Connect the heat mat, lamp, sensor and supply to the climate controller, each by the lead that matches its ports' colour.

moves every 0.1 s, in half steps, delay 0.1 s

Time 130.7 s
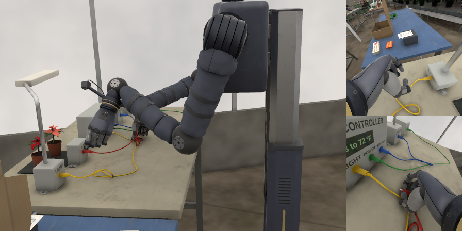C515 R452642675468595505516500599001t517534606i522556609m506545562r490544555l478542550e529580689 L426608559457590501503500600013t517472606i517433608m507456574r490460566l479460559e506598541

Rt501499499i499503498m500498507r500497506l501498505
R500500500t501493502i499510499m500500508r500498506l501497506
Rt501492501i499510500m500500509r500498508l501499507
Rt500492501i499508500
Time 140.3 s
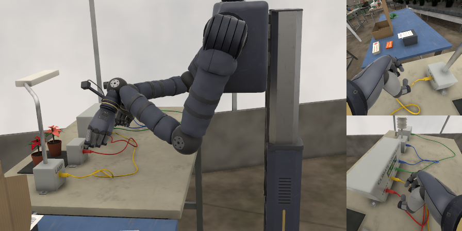C515 R434621660448585501520511597013t517527606i517567608m506544574r490541565l478539557e516581681 L426608559457590501503500600013t517472606i517433608m507456574r490460566l479460559e506598541

R567438491514468496500
R553452492513472497500
R539464494510478501500
R521482497506488499500
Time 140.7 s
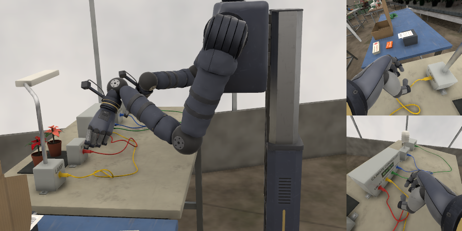C515 R447609658449586498499502600013t517527606i517567608m506544574r490540566l479539559e524576692 L426608559457590501503500600013t517472606i517433608m507456574r490460566l479460559e506598541

R507494498
hold
hold
hold
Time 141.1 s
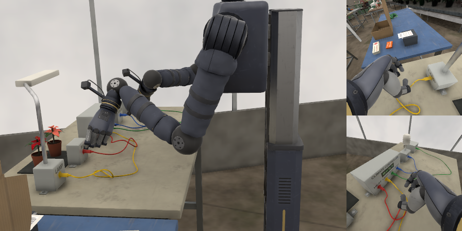C515 R449608658449586498496500600013t517527606i517567608m506544574r490540566l479539559e526575694 L426608559457590501503500600013t517472606i517433608m507456574r490460566l479460559e506598541

hold
hold
hold
hold
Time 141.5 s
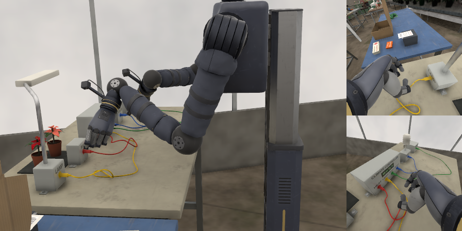C515 R449608658449586498496500600013t517527606i517567608m506544574r490540566l479539559e526575694 L426608559457590501503500600013t517472606i517433608m507456574r490460566l479460559e506598541

hold
hold
hold
hold
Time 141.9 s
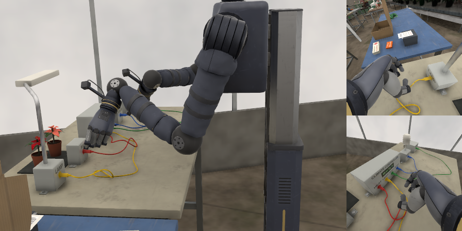C515 R449608658449586498496500600013t517527606i517567608m506544574r490540566l479539559e526575694 L426608559457590501503500600013t517472606i517433608m507456574r490460566l479460559e506598541

done
